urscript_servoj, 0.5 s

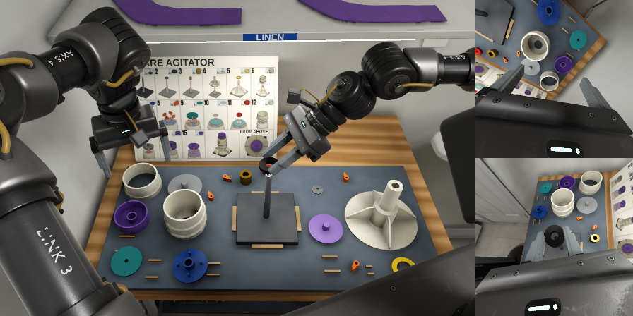R joints 94 34 -92 110 -42 8 -93, 515 -17 231, 7 74 -67, 100 -9 0, 37. L joints 123 23 -125 87 -72 32 149, 581 251 265, 0 0 -100, 0 100 0, 110. Torso joints 697. Base. Camera 27 221 814, 65 -22 -73, -34 -94 -2
servoj([1.6385, 0.5875, -1.5995, 1.9268, -0.7260, 0.1413, -1.6287]) # right
rq_move(170) # right
servoj([2.1554, 0.4055, -2.1779, 1.5146, -1.2510, 0.5508, 2.6043]) # left
rq_move(0) # left
set_torso([0.697])
set_base([0.000, 0.000, 0.0000])

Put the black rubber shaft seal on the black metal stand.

servoj([1.5984, 0.5850, -1.6140, 1.9097, -0.7085, 0.1290, -1.6645]) # right
rq_move(183) # right
